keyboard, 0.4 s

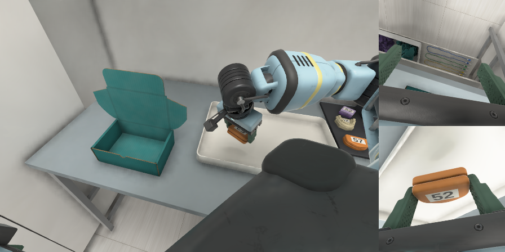R 158 384 379, 28 92 26, -66 -1 75, 72. L -270 382 56, 19 97 16, -96 15 25, 110. Base. Head -37 44. Camera 1367, 0 69 73, 100 0 0

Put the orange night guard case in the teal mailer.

R> a111 f1 s24 i2 q12 l1 x4
